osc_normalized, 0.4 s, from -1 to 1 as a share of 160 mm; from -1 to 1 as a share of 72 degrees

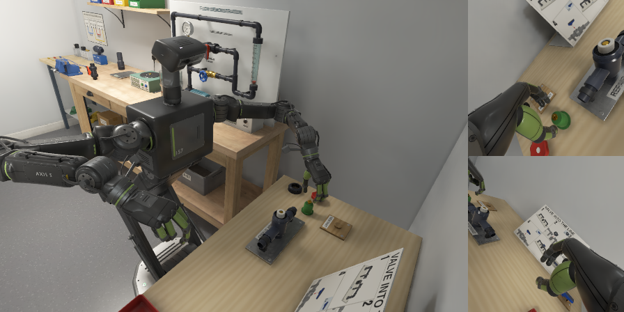R 406 -323 221, 31 14 -94, 86 38 34, 30, tips 15 24 124, 24 69 125, 7 70 125, -10 40 66, -21 39 60. L 524 221 89, 0 0 -100, -93 37 0, 47, tips 15 -16 125, 24 -77 125, 6 -77 125, -10 -40 66, -21 -39 60. Base. Camera 773 -592 713, -52 68 -51, 77 63 5

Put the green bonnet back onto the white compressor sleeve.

[0.000, 0.000, 0.000, 0.000, 0.000, 0.000, 0.38, 0.000, 0.000, 0.000, 0.000, 0.000, 0.000, 0.000, 0.000, 0.000, 0.000, 0.000, 0.000, 0.000, 0.000, 0.000, 0.003, 0.004, -0.256, 0.000, 0.000, 0.000, -0.13, 0.000, 0.023, 0.000, -0.001, -0.021, -0.002, 0.000, -0.021, -0.001, 0.000, 0.000, 0.000, 0.000, 0.000, 0.000, 0.000, 0.000, 0.000]
